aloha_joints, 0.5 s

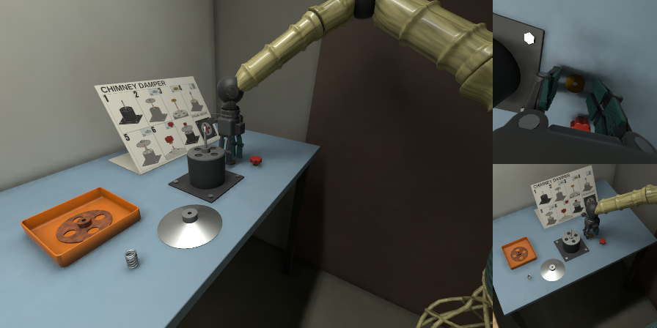R joints 134 43 19 97 123 54 44, 753 -441 28, 0 0 -100, -36 -93 0, 56. Torso joints 558. Camera 570 289 375, 15 -88 -45, -98 -18 3
[2.333, 0.749, 0.323, 1.693, 2.146, 0.939, 0.763, 0.50, 0.558]

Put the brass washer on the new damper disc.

[2.316, 0.749, 0.322, 1.694, 2.136, 0.918, 0.769, 0.50, 0.558]
